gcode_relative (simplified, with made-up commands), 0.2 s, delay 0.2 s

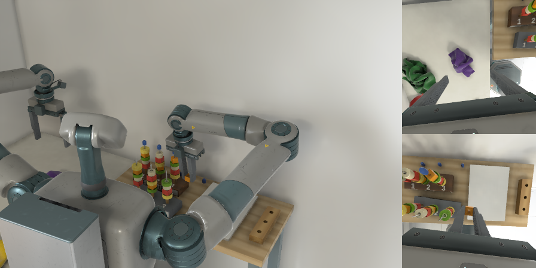R 527 -38 161, 17 -3 -98, -16 -99 0, 23. L 446 495 229, 0 0 -100, 0 -100 0, 128. Base. Camera -693 -616 1090, 80 35 -49, 40 -91 1

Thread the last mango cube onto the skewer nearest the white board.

T1 G91 G1 X-6.5 Y26.0 Z12.5 A-0.1 B-0.2 C-0.3 S21.2
